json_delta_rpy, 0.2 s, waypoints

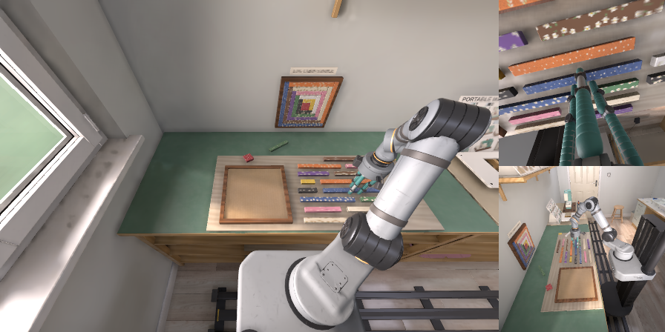R 443 -306 835, 0 1 -100, 51 -86 -1, 32. Base. Head 0 50. Camera 17 169 1519, 64 0 -77, 0 -100 0

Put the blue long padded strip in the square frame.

{"arm": {"position": {"x": 0.0, "y": 1.0, "z": 18.0}, "grip": 0.19}, "base": {"forward": 0.0, "left": 0.1, "turn_left": 0.0}}
